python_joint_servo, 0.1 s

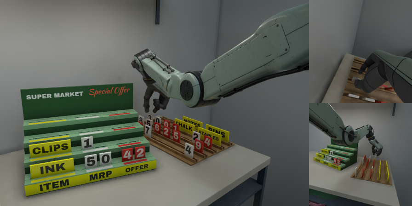R joints -9 52 52 -27 -90 93, 848 36 82, 24 21 -95, 16 -97 -18, 10, tips 19 35 148, 21 77 150, 8 52 89, -13 49 80. Torso joints 633. Base. Camera -169 424 416, 90 -35 -27, -36 -93 3
arm.servo_j([-0.153, 0.911, 0.908, -0.470, -1.575, 1.615])
arm.gripper.move(0.010)
arm.move_thumb(0.019, 0.035, 0.148)
arm.move_index(0.021, 0.077, 0.150)
arm.move_middle(0.008, 0.052, 0.089)
arm.move_ring(-0.013, 0.049, 0.080)
torso.move(0.633)
base.move(0.000, 0.000, 0.000)

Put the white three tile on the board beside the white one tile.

arm.servo_j([-0.153, 0.910, 0.904, -0.469, -1.569, 1.618])
arm.gripper.move(0.009)
arm.move_thumb(0.019, 0.036, 0.148)
arm.move_index(0.021, 0.076, 0.150)
arm.move_middle(0.008, 0.053, 0.089)
